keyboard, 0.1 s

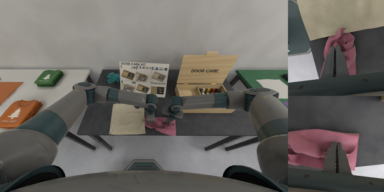R 185 744 324, 0 100 0, 96 0 -28, 3. L 39 722 320, 0 100 0, 0 0 100, 2. Base. Head 0 52. Camera 770, 0 79 61, 100 0 0

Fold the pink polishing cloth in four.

R> d2 r4 w1 e4 z2 L> a1 r3 w2 x1
